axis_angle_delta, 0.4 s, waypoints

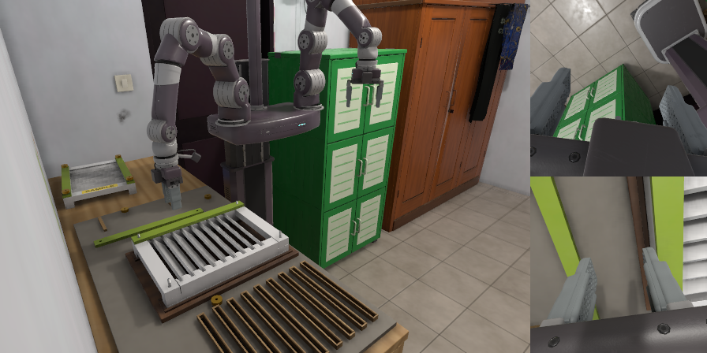R 200 -502 128, 1 0 -100, 100 -1 1, 48. L 326 209 354, 0 0 -100, -71 -70 0, 94. Base. Camera 1099 -792 592, -75 53 -39, 59 81 -2

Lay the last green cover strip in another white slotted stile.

right position: -8.9 -5.0 2.7; rotation: 0.07 0.48 -0.87 0.9; gripper: 5.0
left position: 0.0 0.0 0.0
base: 0.0 0.0 0.0
